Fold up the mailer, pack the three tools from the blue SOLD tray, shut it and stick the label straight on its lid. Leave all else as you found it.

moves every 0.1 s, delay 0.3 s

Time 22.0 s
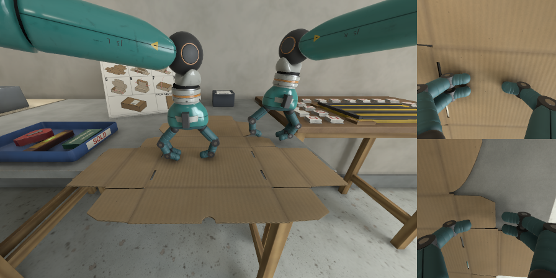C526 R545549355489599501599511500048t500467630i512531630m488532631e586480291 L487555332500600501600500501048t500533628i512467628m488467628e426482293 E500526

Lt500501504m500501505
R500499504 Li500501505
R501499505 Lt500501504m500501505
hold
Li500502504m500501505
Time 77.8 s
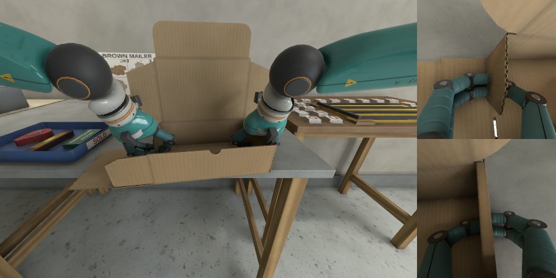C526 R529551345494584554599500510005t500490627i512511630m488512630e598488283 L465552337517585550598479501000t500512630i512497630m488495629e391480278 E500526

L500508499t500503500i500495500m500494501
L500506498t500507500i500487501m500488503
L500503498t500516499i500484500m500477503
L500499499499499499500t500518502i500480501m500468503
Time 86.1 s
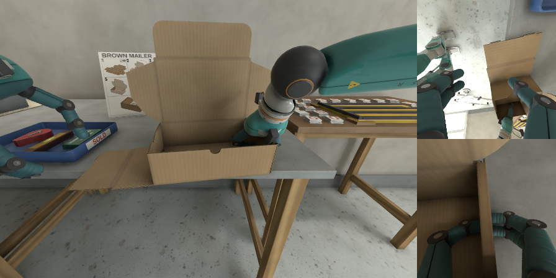C526 R530551344494583555599500510005t500490628i512511630m488512629e599488282 L436531301540591508495493600078t500548645i512452647m488452646e366455244 E500526

L495526501483468491500
L502532506482469492500
L508534510482470492500
L514530511484475493500
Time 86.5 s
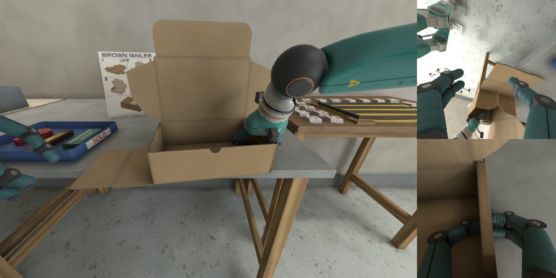C526 R530551344494583555599500510005t500490628i512511630m488512629e599488282 L431539298548587509450519584079t500549646i512452647m488452646e364456239 E500526

L519521509488481495500
L524507507494491497500
L525492506500499499500
L519474503505507499500
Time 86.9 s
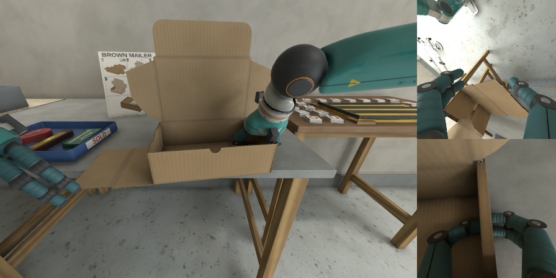C526 R530551344494583555599500510005t500490628i512511630m488512629e599488282 L436551301553584508427541554079t500549646i512452647m488452646e366465246 E500526

L514461500510514499500
L513463499516521500500e497483492
L518471499521527500500e500487498
L521479503524529502500t500498500e502495503
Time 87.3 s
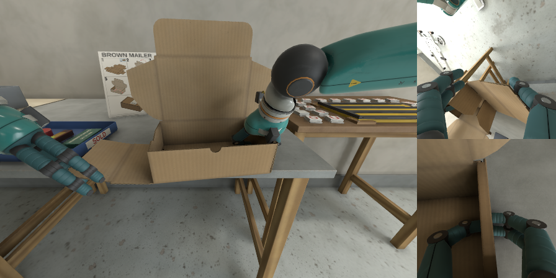C526 R530551344494583555599500511004t500490628i512511630m488512629e599488282 L444542302555583509432539562080t500550646i512452647m488452646e366463247 E500526

L521486508524528506500
L522489513522528509500
L522492517520528512500
L523493521518528515500
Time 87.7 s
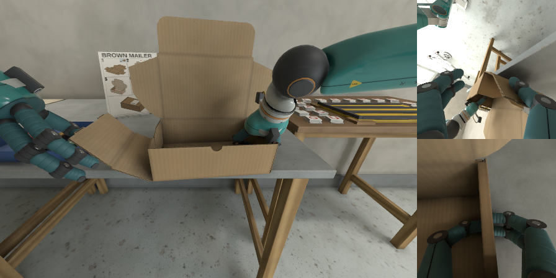C526 R530551344493583555599501511004t500490628i512511630m488511629e599488282 L452532303557581514462510592079t500548646i512452647m488452646e367460248 E500526

L523496522517528517500
L523500522515529518500t500501500
L521504522513528519500t500502500
L517507519511525516500e528500531
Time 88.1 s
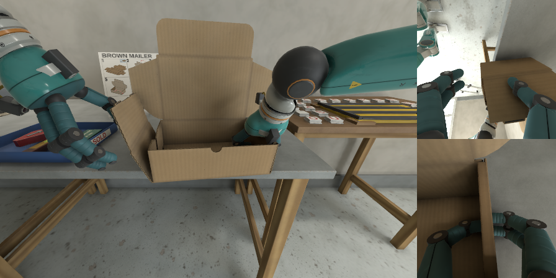C526 R530551344494583555599501511004t500490628i512511630m488511629e599488282 L461529311545588516505480598077t500547646i512452647m488452646e374463261 E500526

L513509514508520512500t500505500
L507508508504512507500
L503504504t500505500
Lt500504500
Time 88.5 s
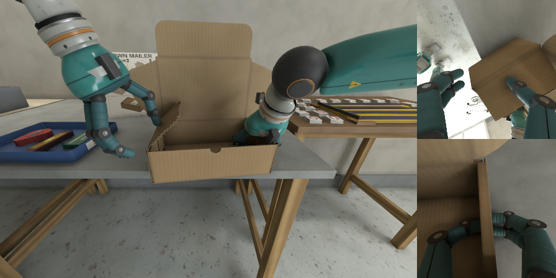C526 R530551344494583555599500510005t500490628i512511630m488512629e599488282 L468531318530594517545470584077t500546645i512452647m488452646e385464274 E500526

hold
Lt500502500m500501500
L500504505500505504500t500492495i500509493m500510492
L500506511502513509500t500488490i500512490m500512489
L501508514508520507500t500488490i500513486m500513486
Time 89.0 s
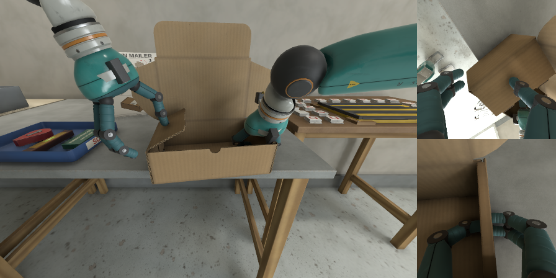C526 R530551344495583555600500510005t500490628i512511630m488512629e599488282 L468531319529594517549470582080t500549645i512452647m488452646e386464275 E500526

L500510515516526501500i500504493m500504493
L500511513520527496500t500496496i500504493m500503494
L500511513521526496500
L502510511520522497500
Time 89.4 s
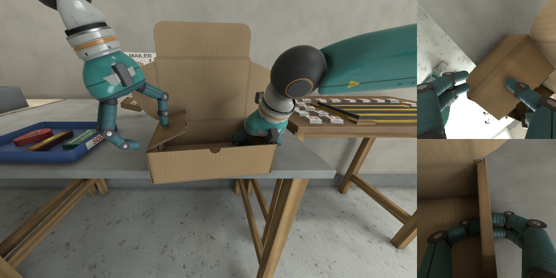C526 R530551344495583555600500510005t500490628i512511630m488512629e598488282 L468533323526594520567467567055t500539636i512466635m488467634e387465276 E500526

L503510510519518497500t500498498
L504509508515512496500t500497497
L504508507511507495500t500497501i500501500m500501500
L503506510508503496500t500496502i500503499m500503499e498507498
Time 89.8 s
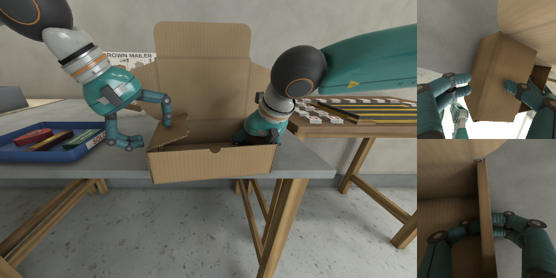C526 R530551344495583555600500510005t500490628i512511630m488512629e599488282 L469536328541584536582449527051t500536633i512468631m488468630e382470271 E500526

L501503516505500497500t500498500i500499500m500500501
L500502515t500498498i500499500m500499500
Lt500499497
L500502504m500499500
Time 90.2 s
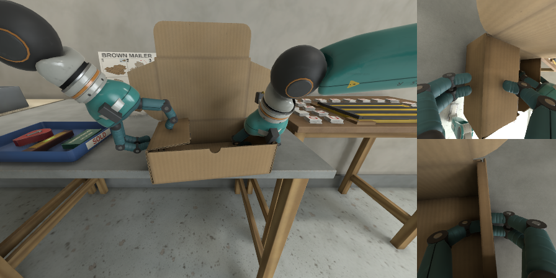C526 R530551345495583555600500510005t500490628i512511630m488512629e599488283 L471537331550575544580441511047t500534632i512470630m488470630e381472269 E500526

L500502502t500499498
Li500501500m500501500
L500504503501498503500t500491500i500509500m500509500
L501507505502497508500t500498501i500501500m500501500
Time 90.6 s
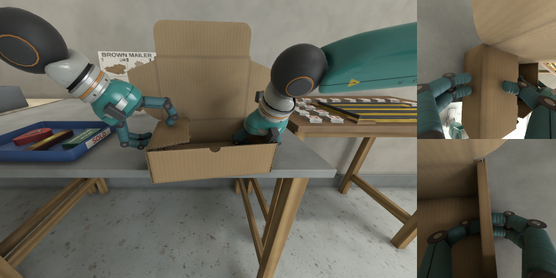C526 R530551344495583555600500510005t500490628i512511630m488512629e599488283 L471537334550574545579440511048t500533629i512469630m488468630e381472270 E500526

L501509506503497513500t500493499i500505499m500506499
L501510506503497516500t500498499i500500499m500501499
L500512506502497518500t500496500i500502500m500503500
L499513506501497520500i500502500
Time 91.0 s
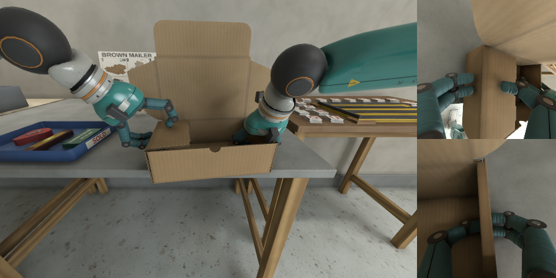C526 R530551345495583555600500510005t500490628i512511630m488512629e599488283 L471539335543576548583446511040t500530629i512473630m488472630e384474272 E500526

L499516505501498523500m500501500e530500522
L500518505501498524500i500501500e535501523
L500517505502498524500e537503522
L501517504502499523500t500497500i500502500m500502500
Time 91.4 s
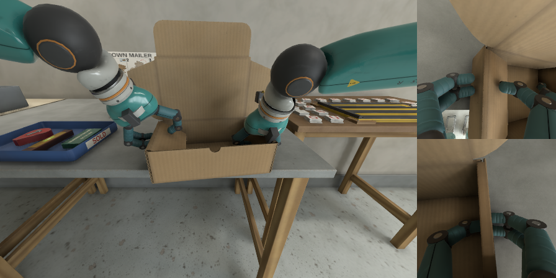C526 R530551345495583555600500510005t500490628i512511630m488512629e599488283 L470543336520583551594469513036t500528628i512475630m488474630e394475280 E500526

L501512503501500517500t500496500
L500506502500500508500t500496499i500503500m500503500
L499502502t500496499i500503500m500503500
Lt500495498i500503499m500504499
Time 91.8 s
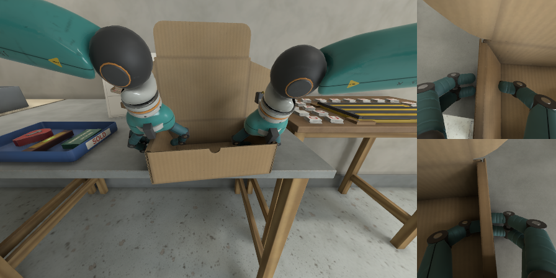C526 R530551344495583555600500510005t500490628i512511630m488512629e599488282 L470549337491584554599502514034t500527629i512476630m488475630e408477288 E500526

Lt500495498i500503499m500504499
Lt500494498i500504499m500504499
L501501501t500494499i500505499m500504499
L502501501t500494499i500505499m500504499
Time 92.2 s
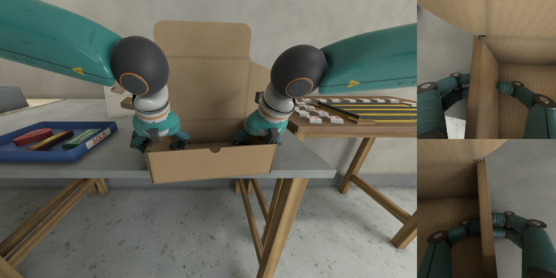C526 R530551344495583555599500510005t500490628i512511630m488512629e599488282 L469550338488584554599505514027t500523628i512479629m488479629e408477288 E500526

L502501502t500493498i500506498m500505498
Lt500493497i500507498m500507498
L500501501t500493497i500508497
L499501501t500492497i500509497m500508497
L498502501500500500500t500491496i500509497m500508497
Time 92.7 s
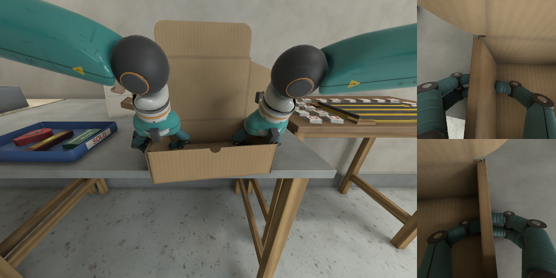C526 R530551344495583555599500510005t500490628i512511630m488512629e599488282 L470550338488584554599505514024t500521628i512479630m488480630e409477288 E500526

L497502501500500499500t500490496i500509497m500508497
L496502501t500489495i500510496m500509496
L496502502500500499500
L496501502500499498500
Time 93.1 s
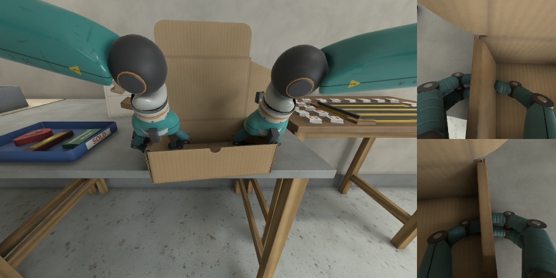C526 R530551344494583555599500510005t500490628i512511630m488512629e599488282 L469550337489584554599504514022t500521629i512481630m488481630e407477288 E500526

L496501502500499498500t500487493i500510496m500509496
hold
L498502502500500500500t500487494i500509497m500508497
Lt500488494m500508497
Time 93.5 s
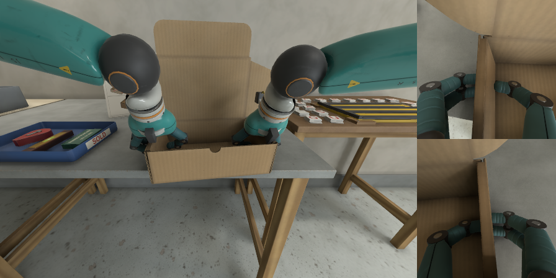C526 R530551344494583555599500510005t500490628i512511630m488511629e599488282 L468550337492584554599500514017t500519629i512484629m488484629e405477287 E500526

Lt500491496i500506498m500506498
Lt500491496i500507498m500506498
Lm500507498
Lt500491496i500507498
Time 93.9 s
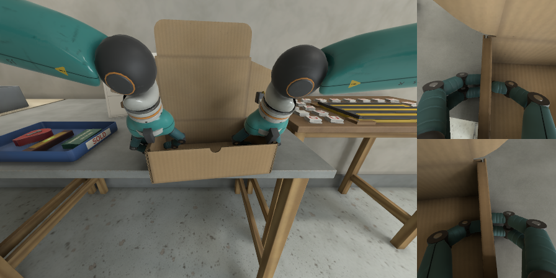C526 R530551344494583555599500510005t500490628i512511630m488511629e599488282 L468550337492584554599500514009t500514628i512487628m488487628e405477286 E500526

hold
Lt500491495i500508497m500508497
Lt500491495i500509497m500509497
Lt500490494i500510496m500510496
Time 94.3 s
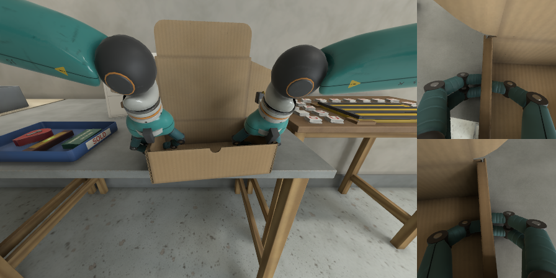C526 R530551344494583555599500510005t500490628i512511630m488512629e599488282 L468550337492584554599500514007t500512628i512488629m488488629e405477287 E500526

Lt500490493i500510495m500510495
L501504501t500489492i500511494m500511494
L500509501t500487492i500512494m500512494
L499513501
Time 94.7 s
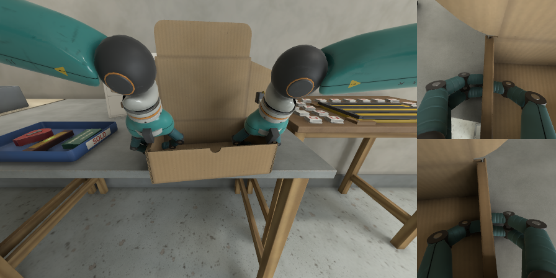C526 R530551344494583555599500510005t500490628i512511630m488512629e599488282 L467550337492584554599501514004t500511628i512489629m488489629e405477286 E500526

L499517501
L499519501
hold
hold
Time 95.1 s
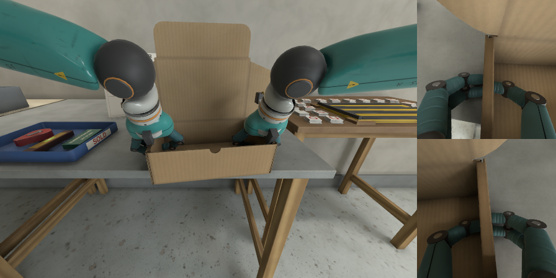C526 R530551345495583555599500510005t500490628i512511630m488512629e599488283 L467551338492583555599500514004t500511627i512489629m488489629e404478286 E500526

hold
R502509500t500510493i500489494m500489495 L499509500t500489494i500511496m500511496
R503503500t500508494i500490495m500490496 L499502500t500490495i500510496m500509496
R502501500t500508495m500491496 L499500500t500491496i500509497m500509497
R502500499t500507495i500491496 L499499501t500492496i500508497m500508497
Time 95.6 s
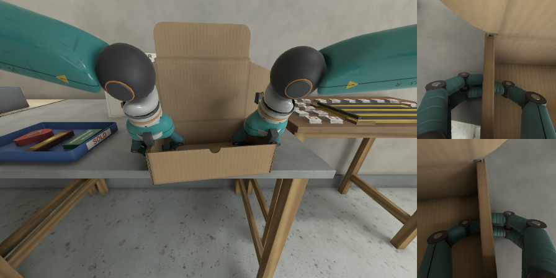C526 R530551345495583555599500510005t500490628i512511630m488511630e599488283 L467551338492583555599500514004t500511627i512489629m488489629e404478287 E500526

R503495494505503501500i500492496m500492496 L500494501500502500500
R503491488504505501500t500507495 L500491501500505500500
R503493485503507501500i500493496m500494497 L501492502500507500500t500495497i500504498m500504497
R503498484501508501500 L501497502500508500500
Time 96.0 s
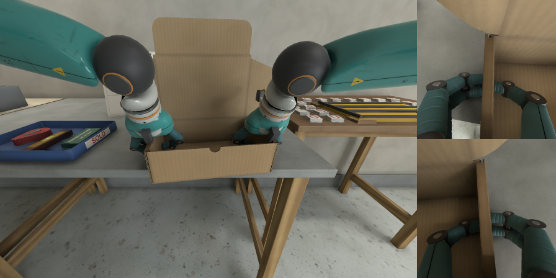C526 R530550344495582557600500509005t500489628i512510630m488511630e600488282 L467550337492584554599500514004t500511628i512490630m488490630e404476286 E500526

R502501489500505501500 L500501501500506500500m500505497
Ri500494497
Lt500493496i500505498
Lm500506497
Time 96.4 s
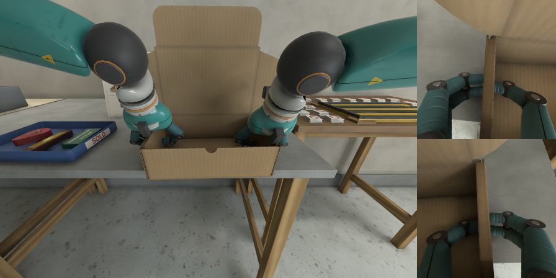C526 R531547337500581559600501499005t500488628i512510630m488510630e601489280 L468547338498583555600500504005t500511628i512490630m488489630e401474285 E500526

R501503500 Lt500492496i500506498
B506505500
Lm500506496 B517512499
L498503502499500500500 B529520498
B538526497
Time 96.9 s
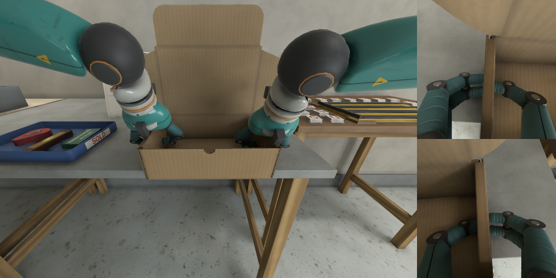C526 R531547337500581559600501499005t500488628i512510630m488510630e600489281 L468547338499583555600500502004t500512628i512490630m488490630e401474285 E500526

B544530497
B544531497
B540528497
B532522498
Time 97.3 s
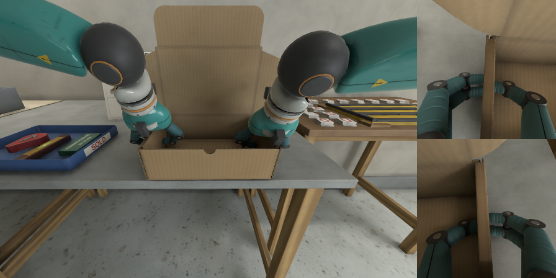C526 R531547337500581559600501499005t500488628i512510630m488510630e599489283 L468547338499584555600500502004t500512628i512490630m488490630e400474287 E500526

L500500498 B521515498
B509507499
hold
hold
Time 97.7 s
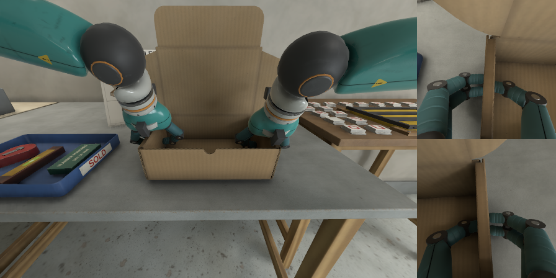C527 R531547337500581559600501499005t500488628i512510630m488510630e601489280 L468547338499584555600500502004t500512628i512490630m488490630e401474285 E500526

hold
hold
hold
hold
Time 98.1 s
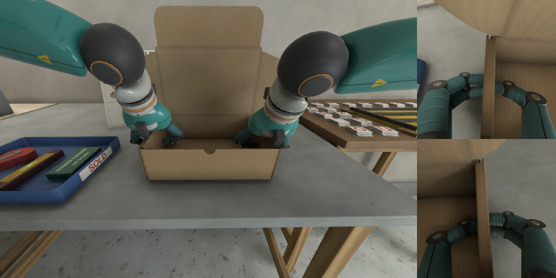C526 R531547337500581559600501499005t500488628i512510630m488510630e601489281 L468547338499583555600500502004t500512628i512490630m488490630e401474285 E500526

hold
R500504500 L500504500
R500507500 L500507500
R500509500 L500509500
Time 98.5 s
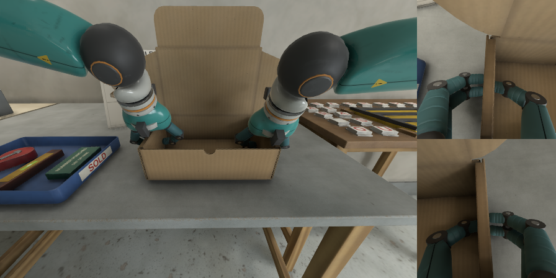C526 R531547337500581559600501499005t500488628i512510630m488510630e601489280 L468547338499584555600500502004t500512628i512490630m488490630e401474285 E500526

R500508500 L500508500t500495497i500503499m500504497
R500507499 L500506499
Lt500494497
L500503499t500493496i500504498m500505497
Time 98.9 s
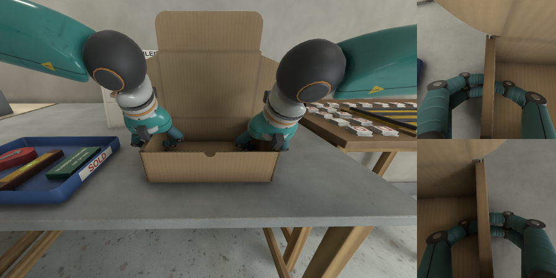C526 R531550337500581559600501499005t500488628i512510630m488510630e600490280 L468549338498584555600500502004t500511628i512490630m488490630e402476285 E500526

Li500505498m500506497
Rt500505497i500496498m500496498 Lt500494497i500504498m500505498
R500504499t500502499i500498499m500499499 L500503499t500498499i500502499m500502499
R500505500t500499500i500501500m500501500 Lt500501500i500499500m500499500
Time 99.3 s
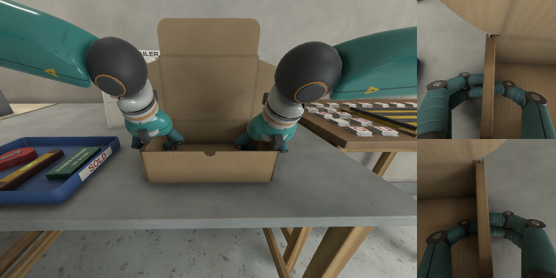C526 R531550337500582557600501499005t500488628i512510630m488510630e600490280 L468550338498584555600500502004t500511628i512490630m488490630e402476285 E500526

Rt500498500i500502500m500502500 Lt500502500i500498500m500498500
R500503499t500497500i500503500m500503500 L500501500t500503500i500496500m500496500
R500502499t500496500i500504500m500504500 L500499500t500504500i500495500m500495500
R500501499t500488500i500512500m500512500 L500496500t500513501i500488500m500488500
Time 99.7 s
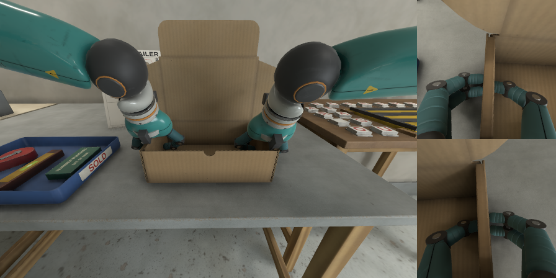C526 R531551338500582557600501499008t500487629i512511631m488512630e600490280 L468551338498584555600500502007t500513628i512489630m488488630e402477285 E500526

R500499499t500486502i500515500m500514501 L500494500t500516500i500486500m500487500
R500495499i500512500 L500493501t500512500
R500481499 L500487500t500505500
R500466500 L500480500m500497501
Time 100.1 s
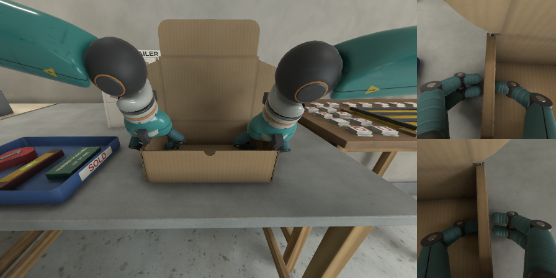C526 R531550337500582558600501499028t500477629i512521631m488521630e600490280 L468550338499584555600500502028t500524629i512478630m488478630e402476285 E500526

R506454498499499501500t500499500 L500471500t500500501
R513452495495497503500t500500499 L500465499
R524460491490494506500 L498464494497498499500
R533473488487492508500 L495469488493496498500
